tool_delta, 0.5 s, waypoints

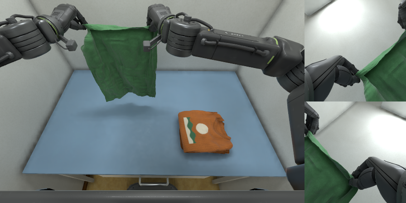R -6 228 480, -23 71 66, -24 -70 67, 0, tips 12 32 105, 18 43 106, 4 42 106, -10 38 102, -23 40 92. L -233 227 481, 15 71 69, -15 71 -69, 0, tips 10 -35 105, 21 -38 104, 2 -43 106, -11 -38 103, -23 -39 92. Base. Head 0 54. Camera 1499, 0 82 58, 100 0 0

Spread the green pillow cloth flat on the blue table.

R454535537500500500500t502517494i499491497m500496497r500500500l500500500 L511453550500500500500t504482493i495507496m501506497r500500500l500500500 B500500500
